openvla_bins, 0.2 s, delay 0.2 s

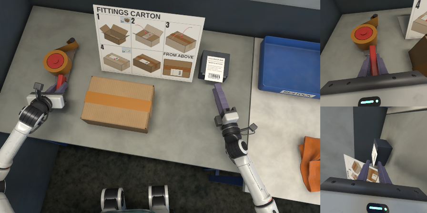R 235 -74 963, -18 -89 42, 3 42 91, 30. L -435 -93 1022, 2 -49 87, 100 3 -1, 22. Base. Camera 995, 0 -27 -96

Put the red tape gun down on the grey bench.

128 128 128 128 128 128 60 128 129 132 125 128 126 93 128 128 128
